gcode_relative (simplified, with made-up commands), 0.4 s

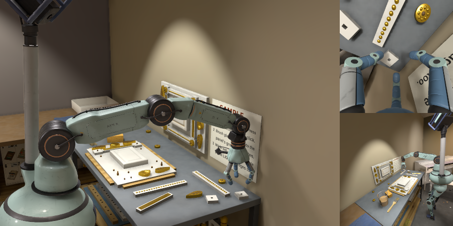R 703 -125 68, 7 -1 -100, 100 3 7, 64, tips 0 -40 147, 34 20 146, -35 20 146. Base. Camera -225 -1196 755, 46 84 -27, 88 -48 1

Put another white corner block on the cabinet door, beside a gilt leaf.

M100 (base) 0.1 -36.1 0.0
